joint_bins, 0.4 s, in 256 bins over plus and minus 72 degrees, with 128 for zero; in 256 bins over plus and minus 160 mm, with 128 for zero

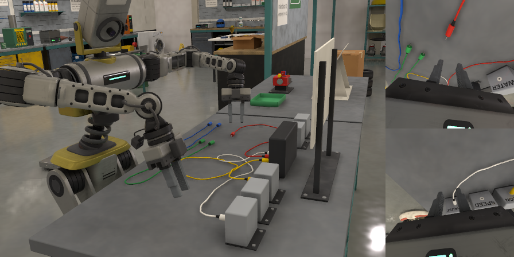R joints 108 48 -115 94 89 -61 36, 546 -244 96, 34 6 -94, -19 98 0, 30. L joints 86 98 -89 117 103 -72 -46, 341 386 82, 17 -30 -94, 88 48 0, 32. Torso joints 391. Base. Camera 1069 -899 491, -57 77 -29, 81 58 -4

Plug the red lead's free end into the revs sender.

128 128 128 128 128 128 128 70 131 137 121 122 133 122 93 80 127 128 128 128
